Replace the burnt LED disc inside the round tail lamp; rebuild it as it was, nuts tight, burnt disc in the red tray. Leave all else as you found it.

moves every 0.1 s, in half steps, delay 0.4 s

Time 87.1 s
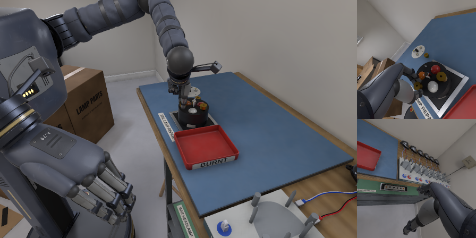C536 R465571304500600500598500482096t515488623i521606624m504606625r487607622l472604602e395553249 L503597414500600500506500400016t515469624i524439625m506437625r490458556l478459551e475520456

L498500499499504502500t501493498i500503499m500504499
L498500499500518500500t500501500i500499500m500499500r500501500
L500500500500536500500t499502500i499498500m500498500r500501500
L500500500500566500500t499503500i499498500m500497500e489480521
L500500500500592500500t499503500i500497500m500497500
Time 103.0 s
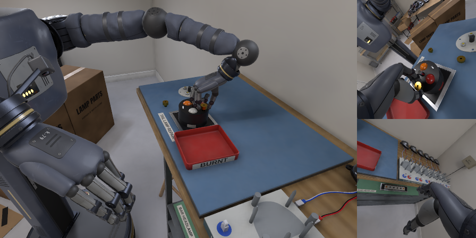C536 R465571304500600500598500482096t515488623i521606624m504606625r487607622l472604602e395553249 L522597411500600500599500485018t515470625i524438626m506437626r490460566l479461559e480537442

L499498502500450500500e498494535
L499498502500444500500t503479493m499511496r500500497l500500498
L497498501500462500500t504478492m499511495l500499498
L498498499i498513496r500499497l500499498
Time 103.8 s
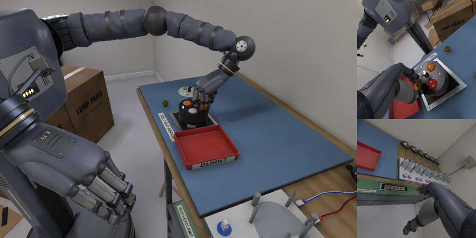C536 R465571304500600500598500482096t515488623i521606624m504606625r487607622l472604602e395553249 L522597411500600501595500530015t514469624i524439626m505438625r491460559l479460553e479537450

L498498499500466500500t504480493i497511496m500509496r499498499
L498498499500438500500t504482494i497510496
L499498502500412500500t503483495i498510497m500508497
L499498502500398500500m500507497
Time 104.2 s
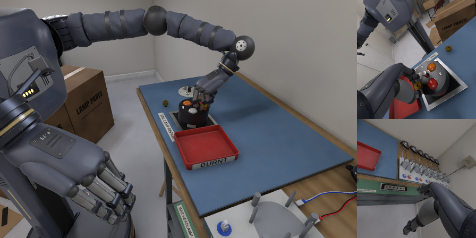C536 R465571304500600500598500482096t515488623i521606624m504606625r487607622l472604602e395553249 L522597411500600500595500531015t514469624i525439625m506439625r490459557l478459551e479537451

L499498502500392500500t503484495i498510497e453480607
L500498500498390499500t503482494m500508497
L500498500498392499500e447462581
L498498499498398499500
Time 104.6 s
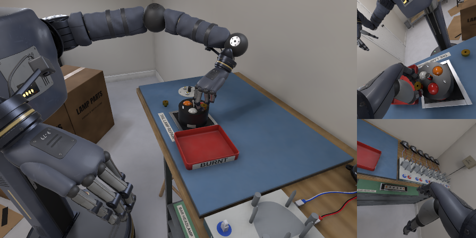C536 R465571304500600500598500482096t515488623i521606624m504606625r487607622l472604602e395553249 L522597411500600501574499567015t515469624i524439626m506439625r490458556l478458551e477536464

L498498499500410500500e465440529
L498498499500420500500e473420500
L499500497500432500500
L498500499500446500500
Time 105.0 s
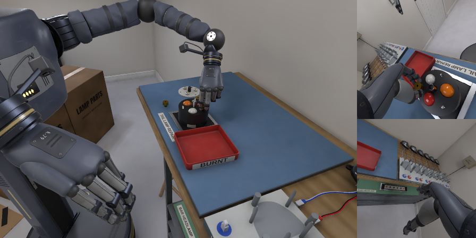C536 R465571304500600500598500482096t515488623i521606624m504606625r487607622l472604602e395553249 L522597411500600501503499600015t515469624i524439626m506438625r490458556l478458551e467531483

L500498500500454500500e493448469
L500500500500456500500e495472484
L498500499500454500500e499486488
L498500499502450501500t505483494e504496493
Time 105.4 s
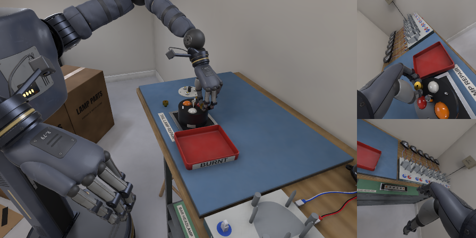C536 R465571304500600500598500482096t515488623i521606624m504606625r487607622l472604602e395553249 L521597411500600500446500584015t514469624i524439626m506438625r490458556l478458551e461515484

L498500499502444501500e509516500
L500500500502440501500e513530505
L500500500502432501500e522542500
L501500498503414499500e537558485
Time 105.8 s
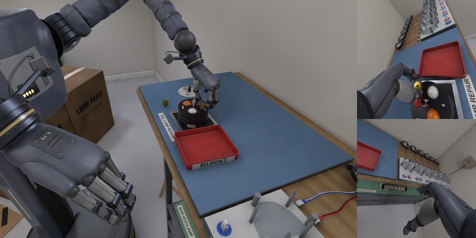C536 R465571304500600500598500482096t515488623i521606624m504606625r487607622l472604602e395553249 L521597411500600500421500562015t514469624i524439626m506438626r490458556l478458551e460508480

L501500498503398499500e545558465
L501500498500392500500
L501500498502390501500t504483495i497511496
L501500498502390501500e538506405
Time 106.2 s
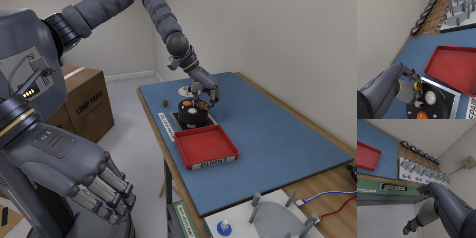C536 R465571304500600500598500482096t515488623i521606624m504606625r487607622l472604602e395553249 L521597411499600500403499523015t515469624i524439626m506438626r490458556l478458551e462513481

L501500498502390501500
L498500499501390503500e524508411
L499500497501390503500
L501498498501390503500
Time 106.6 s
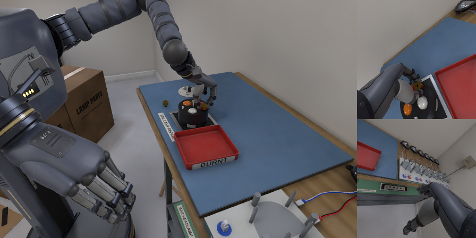C536 R465571304500600500598500482096t515488623i521606624m504606625r487607622l472604602e395553249 L521597411500600499414500449015t515469624i524439626m506439625r490457556l478458551e471521469

L501500498501398503500e514534442
L501500498501418503500e505514451
L499500497499444502500
L499500497499472502500
